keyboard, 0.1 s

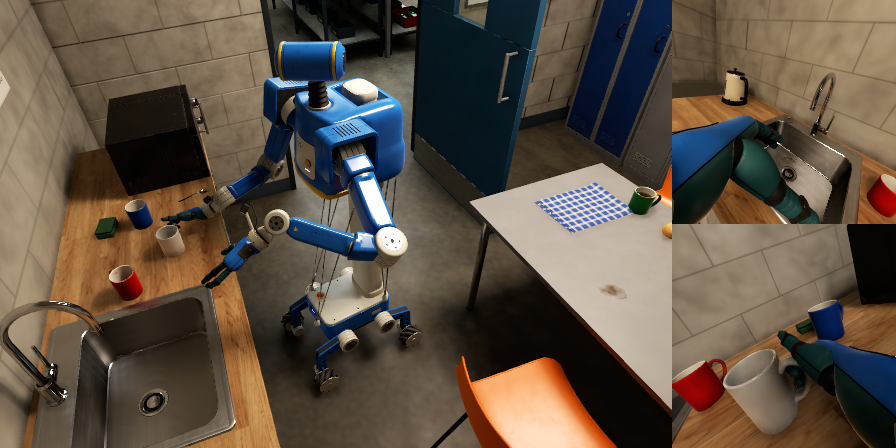R -664 1077 1217, -34 42 -84, -93 0 38, 0, tips 65 96 80, 22 55 82, 5 61 95. L -405 900 880, -78 59 19, 24 0 97, 96, tips 15 12 123, 21 -106 124, 4 -106 125. Base. Camera 2034, -4 65 76, 100 7 0

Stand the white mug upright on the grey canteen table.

R> a1 index 0 -2 -4
